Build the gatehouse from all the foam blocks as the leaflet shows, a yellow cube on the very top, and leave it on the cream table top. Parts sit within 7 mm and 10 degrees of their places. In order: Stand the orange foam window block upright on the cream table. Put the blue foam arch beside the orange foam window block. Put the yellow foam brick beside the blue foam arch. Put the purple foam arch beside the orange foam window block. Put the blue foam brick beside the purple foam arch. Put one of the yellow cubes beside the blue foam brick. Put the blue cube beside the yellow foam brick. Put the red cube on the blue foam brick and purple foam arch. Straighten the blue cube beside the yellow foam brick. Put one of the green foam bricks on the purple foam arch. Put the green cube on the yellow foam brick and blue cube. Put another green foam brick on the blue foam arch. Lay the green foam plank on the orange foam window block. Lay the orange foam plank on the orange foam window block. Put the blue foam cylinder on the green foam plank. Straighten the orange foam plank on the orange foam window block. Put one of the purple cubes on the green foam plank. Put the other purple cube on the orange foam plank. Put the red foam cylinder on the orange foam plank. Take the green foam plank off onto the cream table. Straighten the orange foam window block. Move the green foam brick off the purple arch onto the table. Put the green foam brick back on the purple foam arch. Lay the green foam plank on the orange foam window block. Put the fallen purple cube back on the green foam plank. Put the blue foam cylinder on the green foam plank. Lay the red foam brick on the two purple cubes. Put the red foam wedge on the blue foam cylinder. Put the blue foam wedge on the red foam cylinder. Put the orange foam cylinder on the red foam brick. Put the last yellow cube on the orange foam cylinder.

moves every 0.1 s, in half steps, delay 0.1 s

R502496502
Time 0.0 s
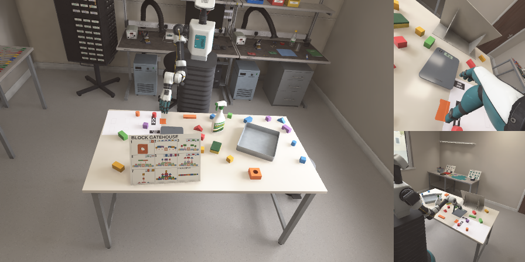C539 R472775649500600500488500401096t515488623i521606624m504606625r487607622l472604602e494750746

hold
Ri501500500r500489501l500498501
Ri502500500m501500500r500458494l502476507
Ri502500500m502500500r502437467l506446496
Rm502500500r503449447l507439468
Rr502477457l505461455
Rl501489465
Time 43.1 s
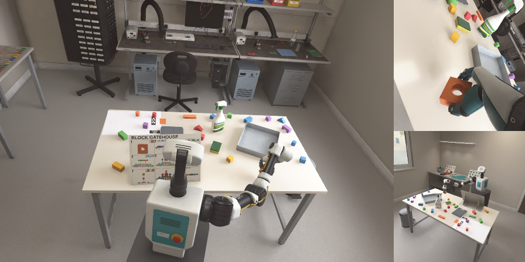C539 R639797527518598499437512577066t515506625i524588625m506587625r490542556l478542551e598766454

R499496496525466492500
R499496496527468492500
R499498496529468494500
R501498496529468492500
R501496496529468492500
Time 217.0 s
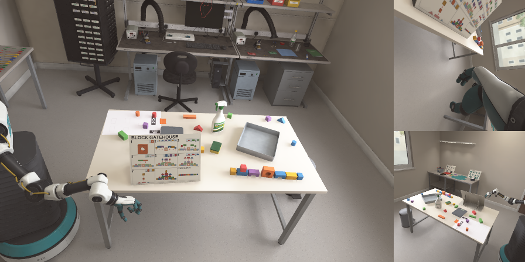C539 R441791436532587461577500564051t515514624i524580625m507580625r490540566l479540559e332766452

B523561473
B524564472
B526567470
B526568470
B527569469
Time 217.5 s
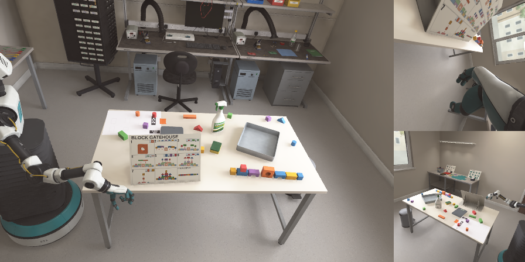C539 R427791454527587458584501555051t515514624i524580625m507580625r490540566l479540559e322766479

B527571469
B528571468
B528572468
B529573468
B529574468
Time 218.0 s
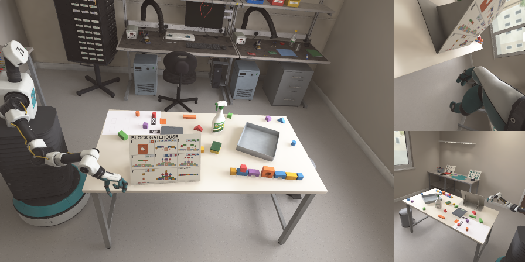C539 R417791471523587455589500546051t515514624i524580625m507580625r490540566l479540559e314766510

B529574467
B528574467
B528572468
B528572468
B528571468
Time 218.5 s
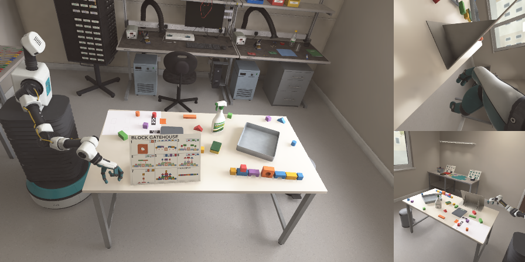C539 R406791493517587453594500534051t515514624i524580625m507580625r490540566l479540559e309766542

B527571468
B527568470
B526567471
B525565471
B524562472
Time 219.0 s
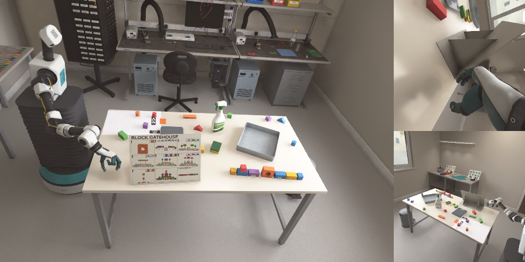C539 R399791513511587451597501524051t515514624i524580625m507580625r490540566l479540559e309766572

B523561473
B522558474
B521555476
B520552477
B519549478
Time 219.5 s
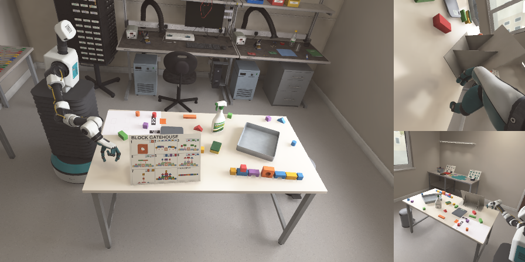C539 R395792530507587450599501515051t515514624i524580625m507580625r490540566l479540559e310766598

B517545480
B515542482
B514539483
B513535484
B512531486
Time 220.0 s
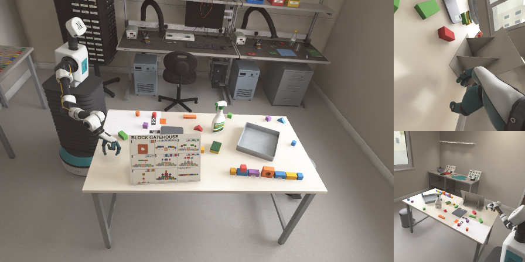C539 R393791542504587450600500508051t515514624i524580625m507580625r490540566l479540559e313766616

B510527488
B508522490
B506518492
B505514494
B504510496
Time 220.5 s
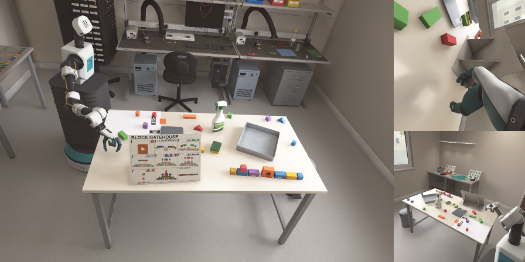C539 R393791547502587450600500506051t515514624i524580625m507580625r490540566l479540559e315766625

B502506498
hold
hold
hold
hold
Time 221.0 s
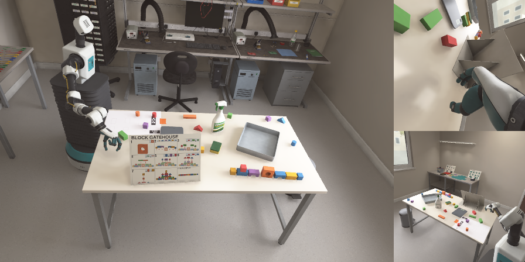C539 R393792548502587450600500505051t515514624i524580625m507580625r490540566l479540559e315766626

hold
hold
B502501500
B506503500
B511505500
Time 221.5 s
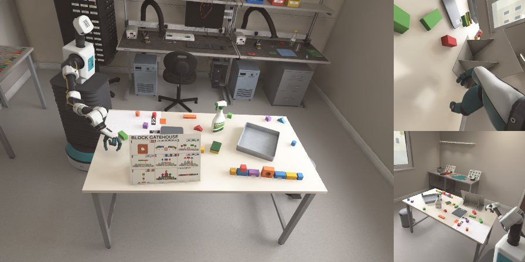C539 R394791549502587450600500505051t515514624i524580625m507580625r490540566l479540559e316766627

B516508500
B522510500
B526512499
B530514499
B534516500
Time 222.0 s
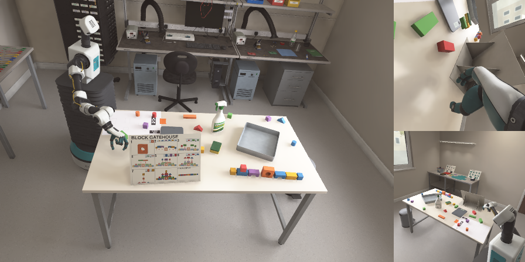C539 R408792552502587450600500505051t515514624i524580625m507580625r490540566l479540559e329766630

B538518500
B541519500
B545520500
B548522500
B549523499
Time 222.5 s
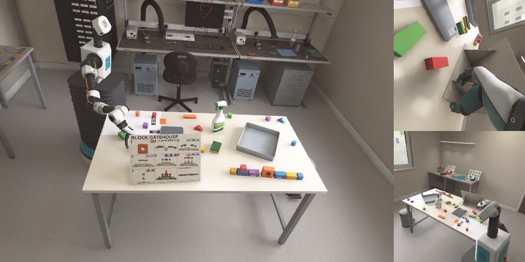C539 R432792557502587450600501505051t515514624i524580625m507580625r490540566l479540559e352766635

B551524499
B552524499
B553524500
B553525500
B553525500
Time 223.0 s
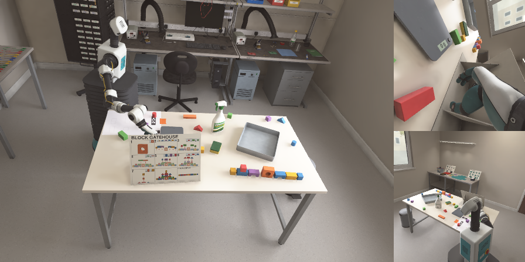C539 R461792564502587450600500505051t515514624i524580625m507580625r490540566l479540559e381766642

B554525499
B552524499
B550523499
B548522500
B546521500
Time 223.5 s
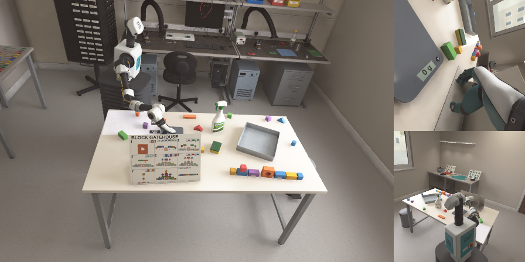C539 R487791570502587450600501505051t515514624i524580625m507580625r490540566l479540559e409766648

B543520500
B540518499
B535516500
B532515500
B528513500
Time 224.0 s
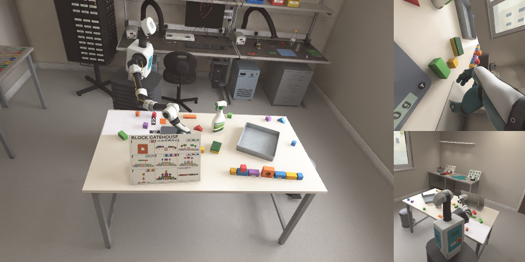C539 R508792575502587450600501505051t515514624i524580625m507580625r490540566l479540559e431766653

B523511499
B519509500
B514506500
B509504500
hold
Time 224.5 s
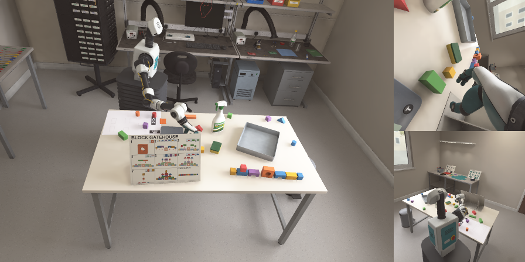C539 R518792577502587450600501504051t515514624i524580625m507580625r490540566l479540559e440766655

hold
hold
hold
hold
R500502512506500501500
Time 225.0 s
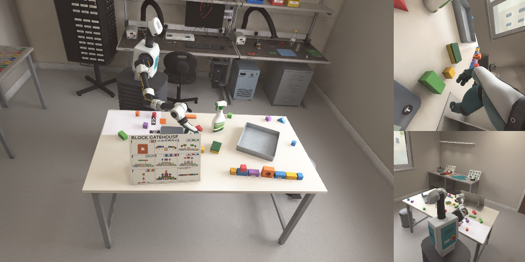C539 R518791577502587450600501504051t515514624i524580625m507580625r490540566l479540559e441766656

R499506522512498500500
R498512529518498500500
R498514531520498499500
R498512529520498501500
R499508524516498502500
